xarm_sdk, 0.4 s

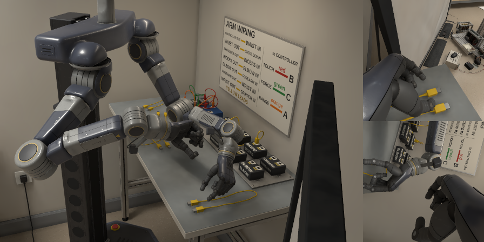R 461 -238 1052, 85 0 -53, 0 100 0, 23, tips 16 20 106, 16 74 107, 7 43 74, -10 40 66, -22 39 60. L 474 -181 865, -49 -38 -79, -62 79 1, 26, tips 15 -18 125, 15 -75 126, 6 -44 74, -10 -40 66, -21 -39 60. Base. Camera 689 -1225 1637, -26 86 -43, 95 30 3
right.set_servo_cartesian([460.5, -238.2, 1052.4, 179.5, 58.0, 179.6])
right.set_gripper_position(206)
right.move_thumb(16.4, 20.3, 106.4)
right.move_index(16.4, 73.8, 107.5)
right.move_middle(6.6, 43.3, 74.3)
right.move_ring(-10.1, 40.0, 65.9)
right.move_little(-21.8, 38.7, 59.9)
left.set_servo_cartesian([474.0, -181.3, 865.2, 179.2, -38.2, -141.3])
left.set_gripper_position(232)
left.move_thumb(14.8, -18.2, 124.5)
left.move_index(15.3, -75.2, 125.6)
left.move_middle(6.2, -43.6, 74.2)
left.move_ring(-9.9, -40.1, 66.4)
left.move_little(-21.4, -39.2, 60.0)
base.move(0.0, 0.0, 0.0)

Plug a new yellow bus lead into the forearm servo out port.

right.set_servo_cartesian([460.4, -238.1, 1052.5, 179.5, 58.1, 179.6])
right.set_gripper_position(209)
right.move_thumb(16.4, 20.3, 106.3)
right.move_index(16.2, 73.8, 107.5)
right.move_middle(6.6, 43.4, 73.7)
right.move_ring(-10.2, 40.0, 65.8)
right.move_little(-21.5, 38.8, 60.0)
left.set_servo_cartesian([475.4, -187.1, 845.8, 179.8, -38.0, -141.2])
left.set_gripper_position(233)
left.move_thumb(14.8, -18.1, 124.5)
left.move_index(15.2, -75.3, 125.6)
left.move_middle(5.6, -43.7, 73.9)
left.move_ring(-10.2, -40.9, 66.0)
left.move_little(-21.0, -38.5, 59.5)
